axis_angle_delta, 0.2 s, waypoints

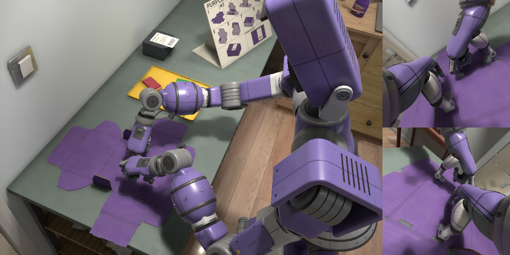R 517 -65 11, 2 0 -100, 13 99 1, 41, tips 16 9 117, 16 86 118, 6 44 74, -10 40 66. L 505 23 30, 17 -1 -98, -98 5 -17, 29, tips 16 -16 107, 16 -78 107, 6 -44 75, -10 -41 66. Base. Camera 265 602 994, 9 -66 -75, -97 -22 8

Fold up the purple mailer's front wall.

right position: -0.1 -0.2 0.5; rotation: -0.06 0.99 -0.11 1.3; gripper: 4.0; thumb: 0.8 -0.1 0.1; index: -0.1 -0.4 0.0; middle: 0.0 0.0 0.0; ring: 0.0 0.0 0.1
left position: -6.4 0.7 0.7; rotation: 0.02 0.64 -0.77 4.8; gripper: 2.9; thumb: 0.1 -0.1 -0.1; index: 0.0 -0.1 0.0; middle: 0.0 0.0 0.0; ring: 0.0 0.0 0.0
base: 0.0 0.0 0.0
